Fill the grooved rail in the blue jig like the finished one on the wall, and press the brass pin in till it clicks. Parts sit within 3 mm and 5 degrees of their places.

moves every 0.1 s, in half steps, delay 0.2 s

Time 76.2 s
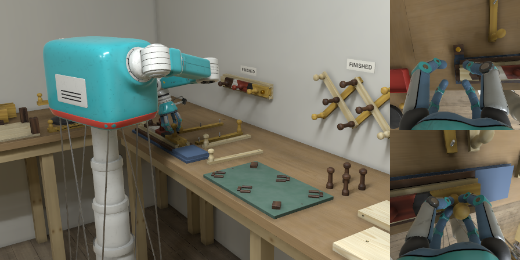C517 R470649753525596485468493406018t500486622i519500623m500518623r486500621e508577714 L442628826518596519588493453044t500528623i529500623m500471623r471500623e362574824

R506420495504502499500i508500500 L532552520486558525500
R518408489509508498500 L530554517486552519500
R556424475518516495500r498500500 L523546513490534512500
R591448461527522494500 L516532509496516505500
R609464451533528493500r499500500 L510516503
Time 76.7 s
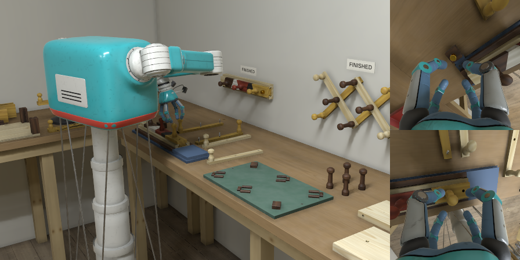C517 R473631751526596489464499407055t500466623i535500623m500534623r466500623e517566709 L451643831501600501553500416044t500528623i529500623m500471624r471500623e379579821

R611468450537532494500 L502506501
R609468451541534496500 L496502499
R611468450540534498500 L496498499500500500500
R613470450540530499500
R611472450537528501500 L501496498
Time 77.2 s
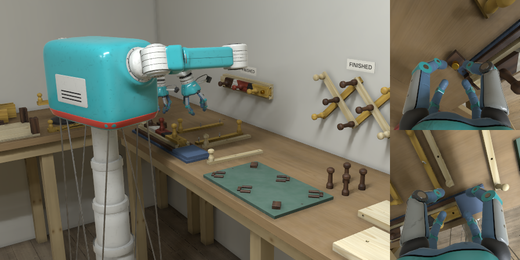C517 R502622740530594514440530426055t500466623i535500623m500535623r466500623e538560676 L452647832500600500550500413044t500528623i529500623m500471624r471500623e381580821

R601472455530524503500e512478370
R589474462524518503500e502474390
R562482473515510500500 Le500502500
R541488481506504500500
R520494489
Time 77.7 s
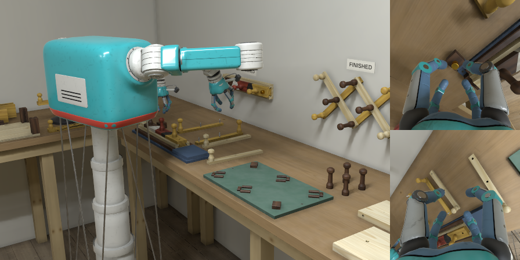C517 R530615729532588534425546452055t500466623i535500623m500535623r466500623e542554644 L452647832500600500550500413044t500528623i529500623m500471624r471500623e382579820

R509492497
hold
hold
hold
L496514499t500495500i496500500m500505500r504500500
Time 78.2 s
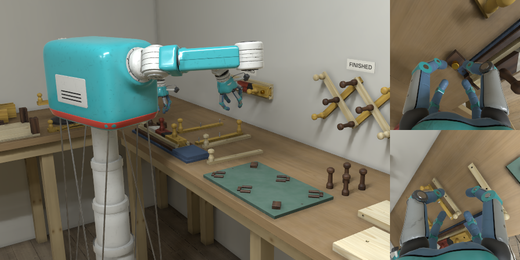C517 R534614727532588535425546453055t500466623i535500623m500535623r466500623e541554641 L452647832500600500550500413044t500528623i529500623m500471624r471500623e381580821

L492530498t500494500i495500500m500506500r505500500
L494538498t500494500i495500500m500506500r505500500
L496536499t500494500i495500500m500506500r505500500
L499524498t500494500i495500500m500506500r505500500
L501510498t500494500i495500500m500506500r505500500
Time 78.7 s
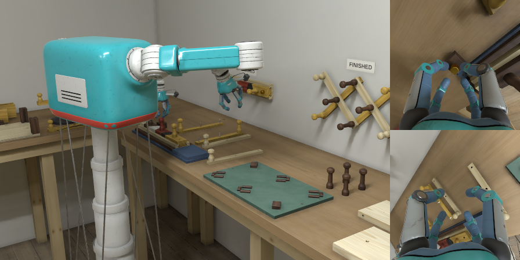C517 R534614727532588535425546453055t500466623i535500623m500535623r466500623e541554642 L451655832500600500550500413030t500521623i523500623m500478624r477500623e381584819

Lt500494500i495500500m500506500r505500500
L498498499t500494500i495500500m500507500r505500500
Lt500494500i495500500m500507500r505500500
Li494500500m500505499r506500500
Lt500500499i494500500m500502499r506500500
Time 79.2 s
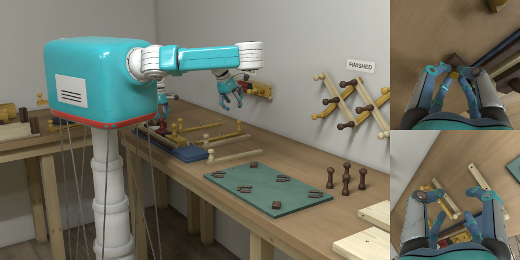C517 R534614727532588535425546453055t500466623i535500623m500535623r466500623e541554642 L452657832500600500550500413014t500513624i517500623m500485625r484500623e382585819

Li499500499r506500499
Lt500496498i497500498m500505498r502500499
Lt500479488i473500482m500529481r525500483
Lt500466473i457500459m500544457r540500460
Li457500458m500544455r539500459
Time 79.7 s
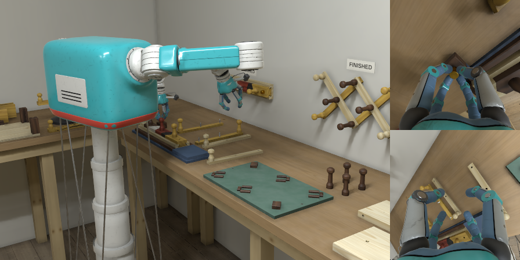C517 R534614727532588535425546453055t500466623i535500623m500535623r466500623e541554642 L451657832500600500550500413012t500511623i514500623m500486624r489500623e382585819

Li458500459r538500462
Lt500470475
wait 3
L498496499
hold
hold
L498472499
L501446498500502500500
